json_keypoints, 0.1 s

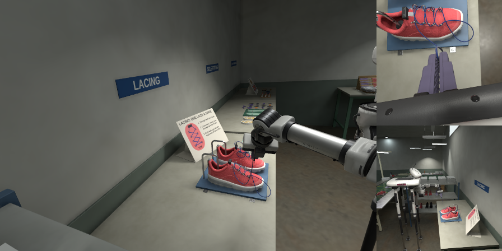R 613 43 272, 18 -57 -80, -98 -16 -11, 4. Base. Camera 564 745 639, 40 -86 -32, -92 -39 -9
{"arm": {"points": [591.3, 111.1, 367.8, 624.7, 44.5, 273.0, 601.5, 40.6, 270.5]}, "base": [0.0, 0.0, 0.000]}

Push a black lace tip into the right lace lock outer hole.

{"arm": {"points": [629.8, 83.8, 341.8, 661.9, 6.8, 254.9, 642.3, 2.8, 253.5]}, "base": [-0.1, -0.2, 0.000]}
